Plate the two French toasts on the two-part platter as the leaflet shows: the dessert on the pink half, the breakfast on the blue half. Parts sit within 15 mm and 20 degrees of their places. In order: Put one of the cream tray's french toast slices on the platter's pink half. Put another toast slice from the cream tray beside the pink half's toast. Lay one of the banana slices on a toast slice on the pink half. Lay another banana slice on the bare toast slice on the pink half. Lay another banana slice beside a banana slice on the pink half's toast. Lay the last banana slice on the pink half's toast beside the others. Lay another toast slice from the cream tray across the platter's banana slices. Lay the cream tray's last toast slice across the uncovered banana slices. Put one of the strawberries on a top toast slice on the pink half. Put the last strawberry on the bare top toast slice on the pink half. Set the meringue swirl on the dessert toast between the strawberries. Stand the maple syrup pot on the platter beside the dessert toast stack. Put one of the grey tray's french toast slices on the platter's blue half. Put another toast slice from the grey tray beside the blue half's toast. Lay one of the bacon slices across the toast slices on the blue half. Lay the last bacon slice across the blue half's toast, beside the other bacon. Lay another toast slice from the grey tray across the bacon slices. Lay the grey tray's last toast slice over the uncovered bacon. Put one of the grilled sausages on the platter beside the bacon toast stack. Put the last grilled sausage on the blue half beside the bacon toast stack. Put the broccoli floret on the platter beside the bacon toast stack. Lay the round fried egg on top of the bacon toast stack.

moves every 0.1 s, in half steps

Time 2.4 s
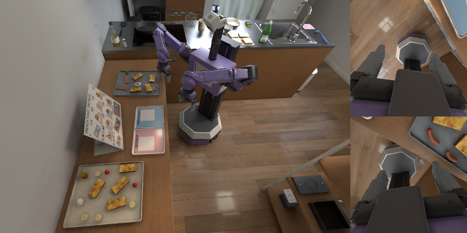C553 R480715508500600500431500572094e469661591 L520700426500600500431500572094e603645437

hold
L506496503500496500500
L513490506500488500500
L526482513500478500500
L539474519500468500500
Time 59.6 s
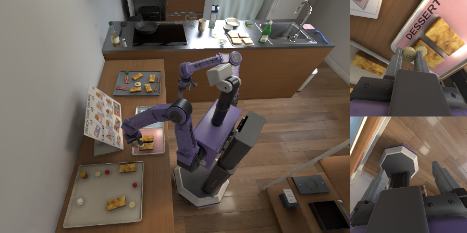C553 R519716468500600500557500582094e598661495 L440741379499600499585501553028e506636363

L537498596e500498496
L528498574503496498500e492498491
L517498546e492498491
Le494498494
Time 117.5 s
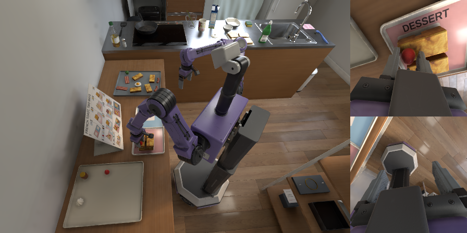C553 R519692468500600500557500582094e598637495 L446741378500600500544500590037e487616357

L500440500
L496424493
L471428473
L442446448499500498505
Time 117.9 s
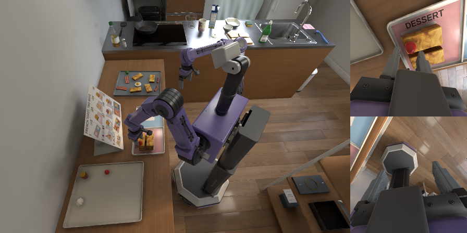C553 R519692468500600500557500582094e598637495 L444730376499600501544500590037e494612353

L416478426
L405506414
L402526409
L402538409498498501500
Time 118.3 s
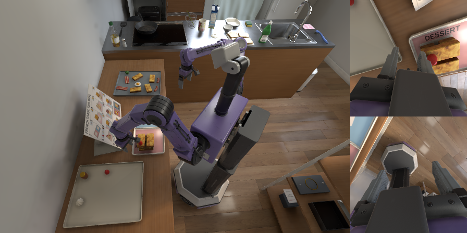C553 R519692468500600500557500582094e598637495 L429730363501600501544499590042e486614346

L402542409
L401546407
L399546408
L402546409
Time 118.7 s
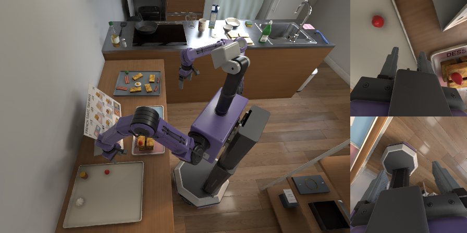C553 R519692468500600500557500582094e598637495 L413737348501600500543499590042e473622339

L408544416
L420540424
L438538443
L457536460
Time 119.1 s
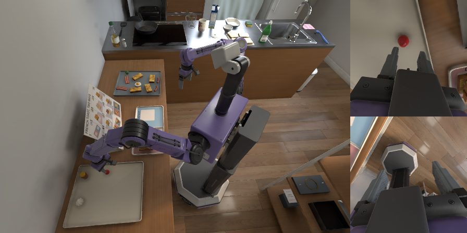C553 R519692468500600500557500582094e598637495 L401744337501600500543500590042e463632333

L476526479
hold
hold
hold
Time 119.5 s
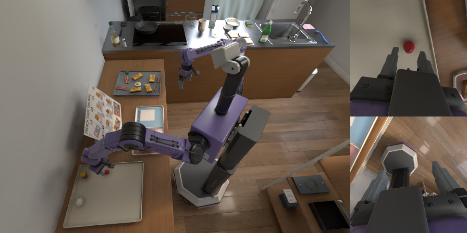C553 R519692468500600500557500582094e598637495 L399746335500600500543500590042e460635331

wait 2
L498502501
L498506501
L498510501500498500500
L498512501
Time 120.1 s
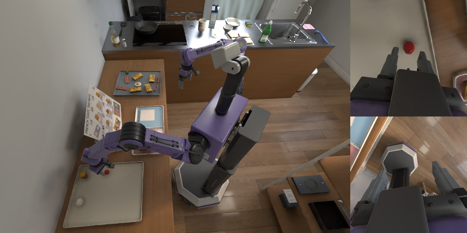C553 R519692468500600500557500582094e598637495 L398747335500600500543500590042e460635332

L500514500
L500514500
L500514500
L500514500
